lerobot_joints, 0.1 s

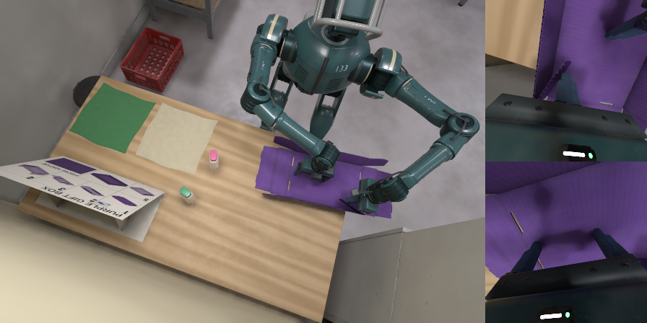R joints 101 -5 -102 72 -75 82 -112, 449 97 835, 0 0 -100, -11 99 0, 101. L joints 113 53 -117 92 -64 72 -52, 500 257 860, 3 -26 -97, -99 -11 -1, 0. Torso joints 250. Base. Camera 867 -98 1883, -34 -6 -94, -32 94 5
{"right_j1.pos": 101.3, "right_j2.pos": -4.8, "right_j3.pos": -102.0, "right_j4.pos": 72.0, "right_j5.pos": -75.1, "right_j6.pos": 81.5, "right_j7.pos": -111.8, "right_grip.pos": 92, "left_j1.pos": 113.5, "left_j2.pos": 52.7, "left_j3.pos": -117.0, "left_j4.pos": 91.7, "left_j5.pos": -64.4, "left_j6.pos": 72.0, "left_j7.pos": -51.6, "left_grip.pos": 0, "t1.pos": 249.7, "forward.pos": 0.0, "left.pos": 0.0, "turn_left.pos": 0.0}

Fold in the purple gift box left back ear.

{"right_j1.pos": 99.8, "right_j2.pos": -4.8, "right_j3.pos": -102.9, "right_j4.pos": 71.8, "right_j5.pos": -75.7, "right_j6.pos": 80.2, "right_j7.pos": -111.9, "right_grip.pos": 92, "left_j1.pos": 113.3, "left_j2.pos": 52.5, "left_j3.pos": -117.0, "left_j4.pos": 91.2, "left_j5.pos": -64.2, "left_j6.pos": 72.1, "left_j7.pos": -51.9, "left_grip.pos": 0, "t1.pos": 248.6, "forward.pos": 0.1, "left.pos": 0.0, "turn_left.pos": 0.0}
